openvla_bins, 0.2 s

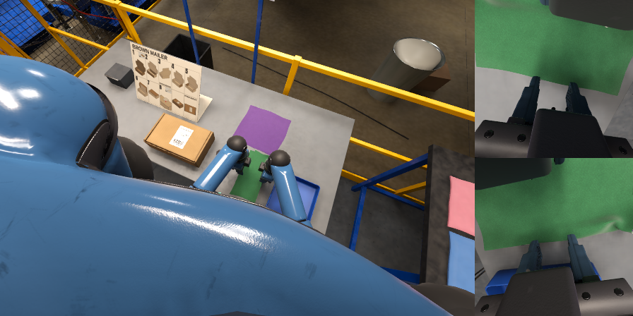R 128 86 879, -10 35 93, 37 -85 36, 40. L 23 49 896, 11 44 89, -37 85 -37, 40. Base. Camera 896, 0 -40 -92

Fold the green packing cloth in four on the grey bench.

125 130 129 126 130 136 108 129 127 129 128 133 135 109 128 128 128
